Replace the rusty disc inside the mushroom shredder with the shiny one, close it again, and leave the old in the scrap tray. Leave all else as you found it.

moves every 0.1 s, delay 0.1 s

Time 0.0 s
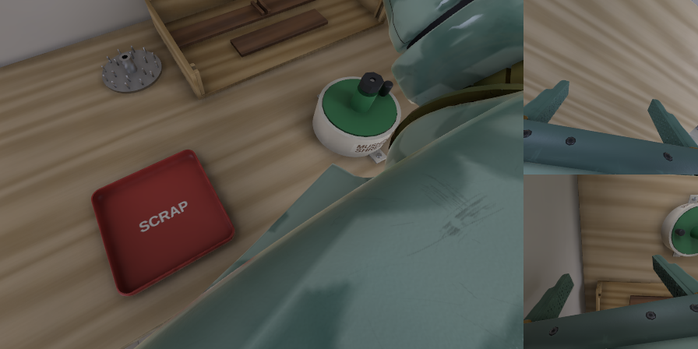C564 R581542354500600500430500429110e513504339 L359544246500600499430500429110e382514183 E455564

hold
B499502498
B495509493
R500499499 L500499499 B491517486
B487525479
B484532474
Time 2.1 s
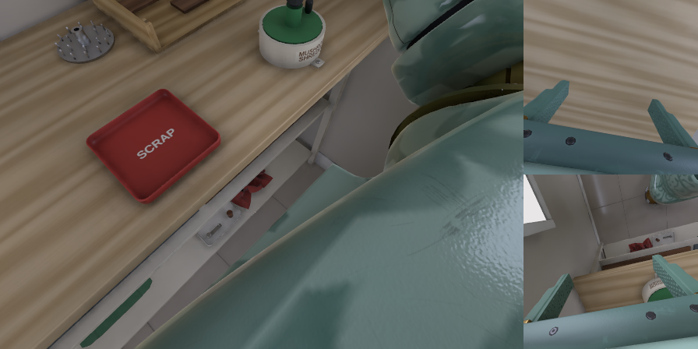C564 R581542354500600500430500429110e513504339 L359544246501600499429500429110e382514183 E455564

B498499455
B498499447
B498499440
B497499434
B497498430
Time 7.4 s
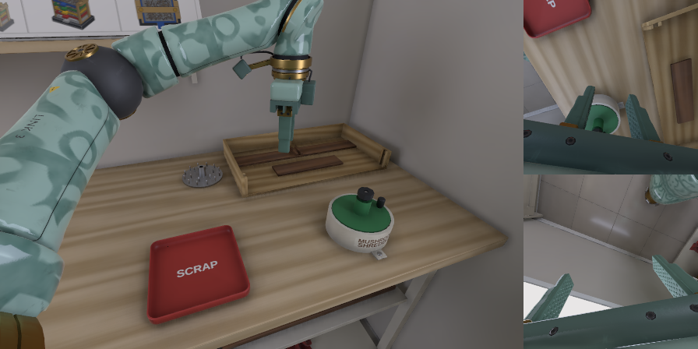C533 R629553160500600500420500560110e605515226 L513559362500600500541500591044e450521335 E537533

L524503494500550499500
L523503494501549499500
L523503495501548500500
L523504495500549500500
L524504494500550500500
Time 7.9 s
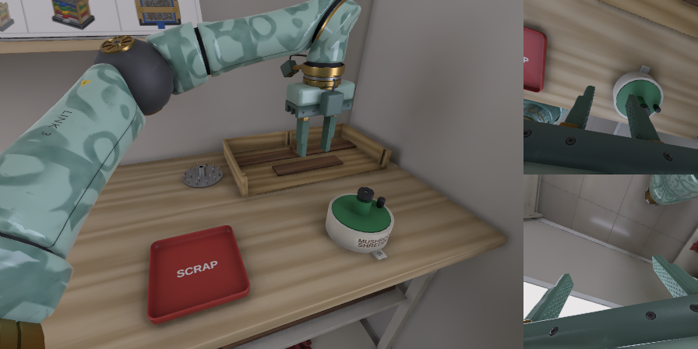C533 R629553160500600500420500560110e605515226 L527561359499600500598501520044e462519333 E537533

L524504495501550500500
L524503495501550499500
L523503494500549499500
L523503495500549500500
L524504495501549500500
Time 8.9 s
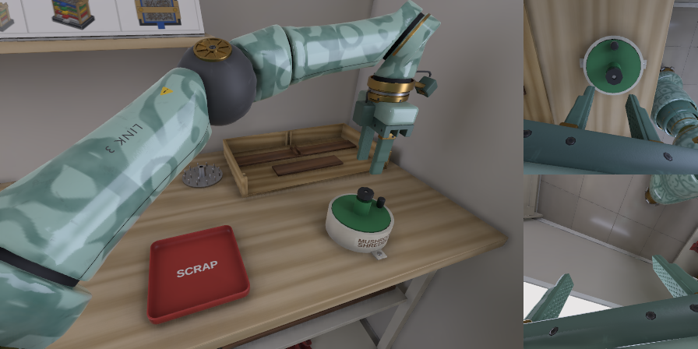C533 R629553160500600500420500560110e605515226 L553566353499600500500500400044e488520323 E537533

hold
L500499500500500500500
hold
hold
L497512499
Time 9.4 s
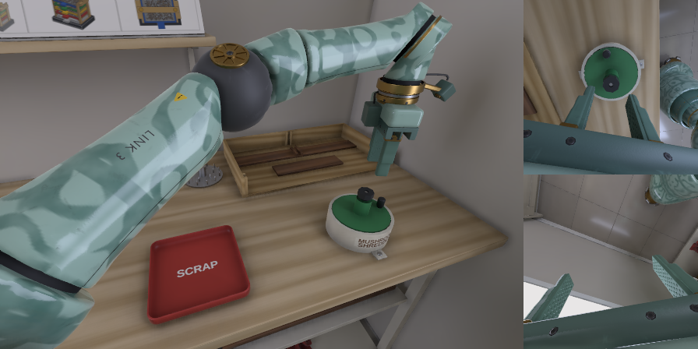C533 R629553160500600500420500560110e605515226 L554566353500600500491500400044e490520322 E537533

L495525498500499500500
L495531499
L496531499500499500500
L498526499
L499518500
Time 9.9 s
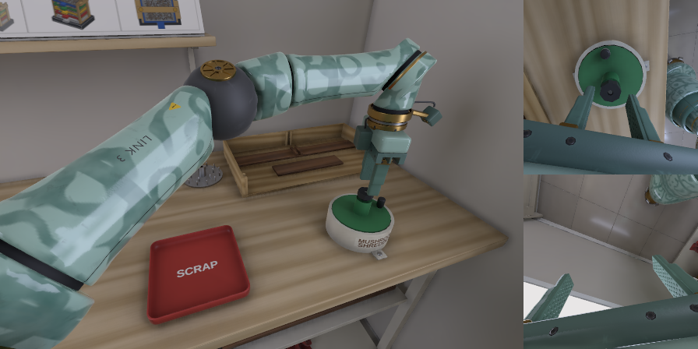C533 R629553160500600500420500560110e605515226 L552580352499600500492500400044e485527327 E537533

L500508500
L499502499
hold
L500499500500500499460
L500499500500500499460
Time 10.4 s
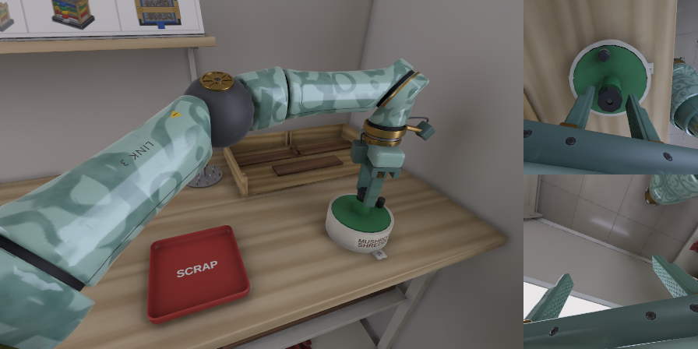C533 R629553160500600500420500560110e605515226 L552584352500600500492500400043e484528328 E537533

L499499499500500500470
hold
hold
hold
L499499499500488500500
L499499499500475500500
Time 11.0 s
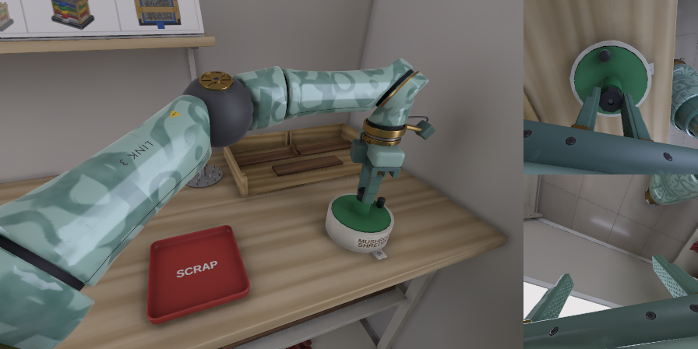C533 R629553160500600500420500560110e605515226 L552583353500600500494500400029e484528328 E537533

L499499499500462500500
L499499499499451500500
L499499499499447500500
L499499499500447500500
L499499499500448499500
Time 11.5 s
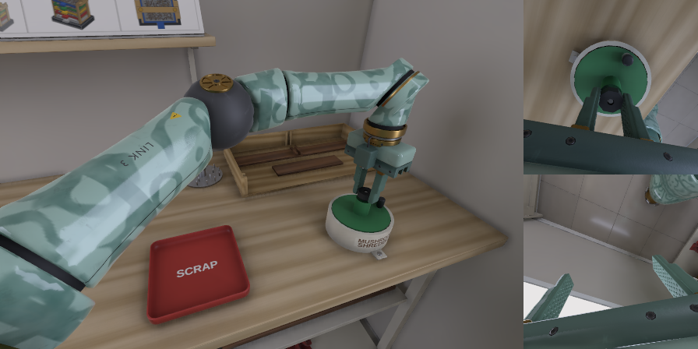C533 R629553160500600500420500560110e605515226 L552583353500600500569500427029e484529328 E537533

L499499499499447499500e499508503
L499499499499447499500
L499499499500447499500
L499499499499448499500
L500499499499448499500
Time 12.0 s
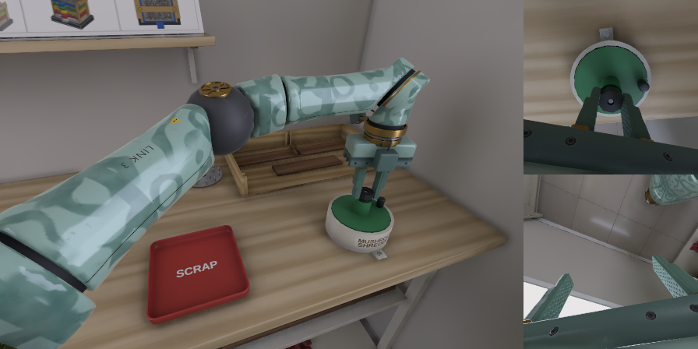C533 R629553160500600500420500560110e605515226 L552583353499600500598501519029e484532329 E537533

L500499499500448499500
L499499499500447499500
L499499499500448499500
L499499499500447499500
L499499499500448499500
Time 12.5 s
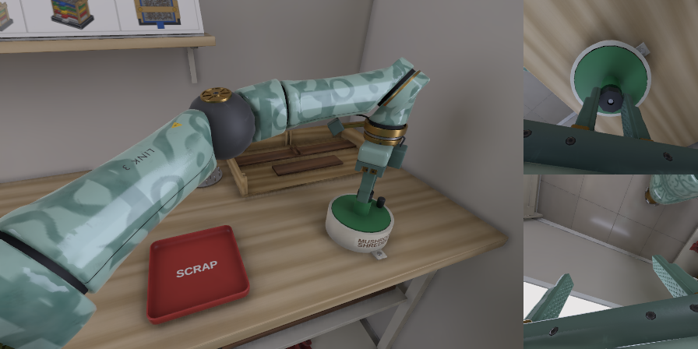C533 R629553160500600500420500560110e605515226 L552583353499600500547501588029e484533329 E537533

L499499499500448499500
L499499499501447499500
L499499499501451499500
L499499499500470499500
hold
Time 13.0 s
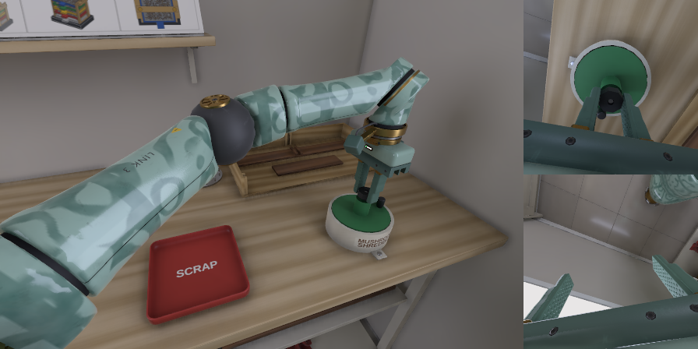C533 R629553160500600500420500560110e605515226 L552583352500600499449500586029e484536329 E537533

hold
L499499499501500500500
hold
hold
L499499499500500500500
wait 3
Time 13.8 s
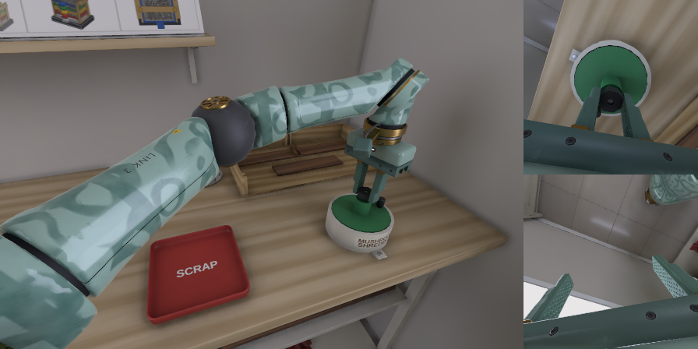C533 R629553160500600500420500560110e605515226 L552583353499600499445500583029e485536329 E537533

L500499499501523499515
L500500498501545499500
L500500499500552500500
L500500500500552500500
L500499499501552500500
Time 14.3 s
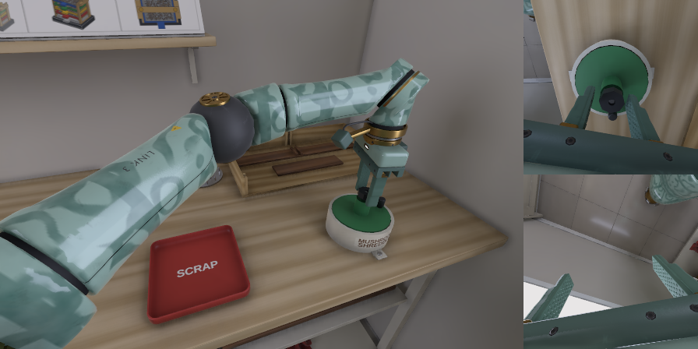C533 R629553160500600500420500560110e605515226 L553583352500600499515501599044e484534329 E537533

L499499500501552500500
L499499500500552500500
L500499499500551500500
L500499500501551500500
L499499500501552500500
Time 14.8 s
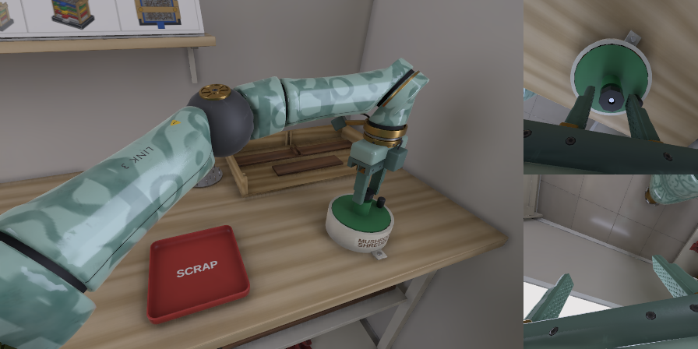C533 R629553160500600500420500560110e605515226 L553583352500600500591500542044e484532329 E537533

L499499499500553500500
L499499500500552500500
L500499500501552500500
L500499500501552500500
L499499500500552500500
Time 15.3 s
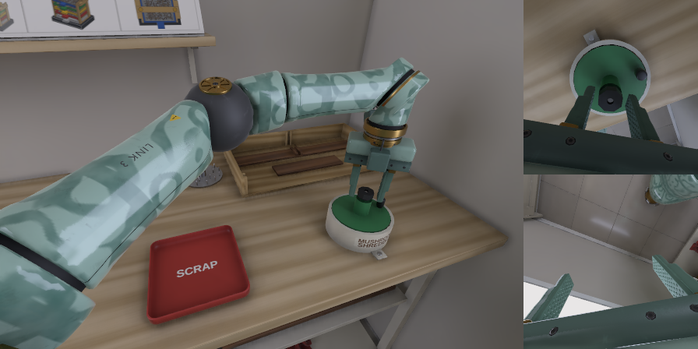C533 R629553160500600500420500560110e605515226 L553583352500600500585500447044e484530328 E537533

L499499500500552500500
L500499500501551500500
L500499499501552500500
L499499499500552500500
L499499500500552500500
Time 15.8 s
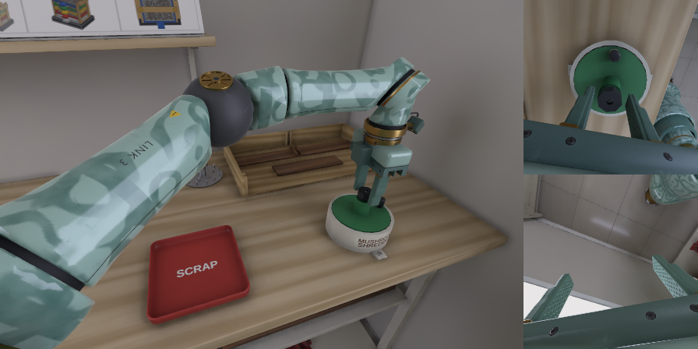C533 R629553160500600500420500560110e605515226 L552583352500600500501500400044e484528328 E537533

L500500500500551500500
L500500499500551500500
L499499500501552500500
L499499500501552500500
L499499500500552501500
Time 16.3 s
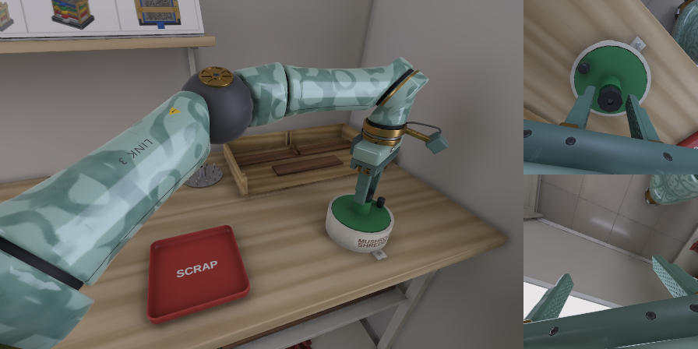C533 R629553160500600500420500560110e605515226 L552583352500600500417500444044e484527328 E537533

L500499500500552501500
L500499499500553500500
L499499499500548500500
L499499500500530500500
hold
